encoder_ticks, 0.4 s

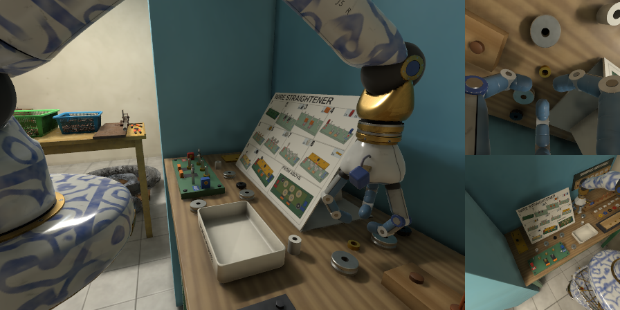R joints 12 49 -1 78 1 53 -102, 606 -118 54, 1 0 -100, 1 100 0, 29, tips 0 -23 133, 20 11 132, -20 11 133. Torso joints 536. Base. Camera 281 -360 280, 32 90 -29, 94 -33 1
2183,2601,2039,2940,2059,2647,883,29,0,-23,133,20,11,132,-20,11,133,536,0,0,2048

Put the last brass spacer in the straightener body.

2181,2628,2042,2946,2058,2612,886,29,0,-23,133,20,11,132,-19,11,132,536,0,0,2048
